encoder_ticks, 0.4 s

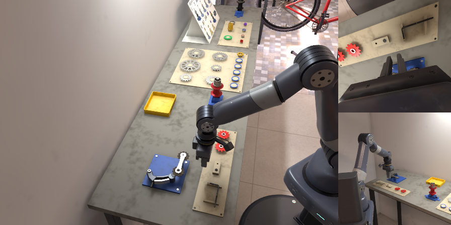R joints 34 34 86 0 60 13, 437 -256 88, -1 0 -100, 72 69 -1, 16. Torso joints 512. Base. Camera 838 255 929, -34 -66 -67, -87 49 -4
2435,2437,3023,2043,2735,2191,16,512,0,0,2048

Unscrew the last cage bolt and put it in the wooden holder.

2422,2484,2938,2041,2771,2789,16,512,0,0,2048
